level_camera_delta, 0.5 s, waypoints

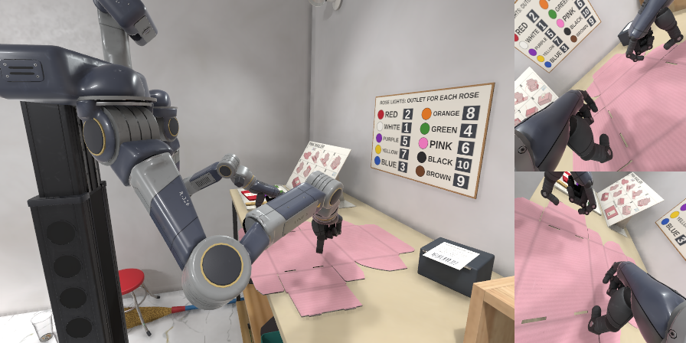R 172 364 675, 4 100 3, 32 -4 95, 30, tips 16 16 107, 16 78 107, 6 44 74, -10 40 66, -21 39 60. L 51 343 864, 19 98 2, -98 20 -7, 29, tips 16 -16 107, 16 -78 107, 6 -44 74, -10 -40 66, -21 -39 59. Base. Camera 414, 0 21 98, 100 2 0

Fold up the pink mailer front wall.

R446523560494452504501t501500499i500500500m500500500l500500500 L409518429501485492500t500500500i500500500m500500499r500500501l500500500 B500500500
